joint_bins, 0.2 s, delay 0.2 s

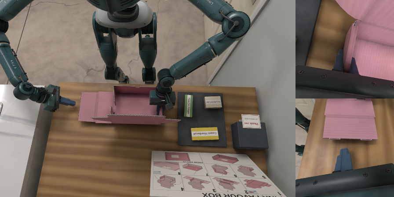R joints 60 56 -81 87 -64 57 -93, 463 -209 37, -1 65 -76, 96 22 17, 0. L joints 86 49 -119 109 -133 49 -96, 488 211 23, 44 -7 -89, 2 -100 9, 9. Torso joints 469. Base. Camera 724 186 920, -32 -4 -95, -5 100 -3

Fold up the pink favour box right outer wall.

129 118 126 130 121 123 139 0 128 129 128 128 128 126 127 0 128 128 128 128
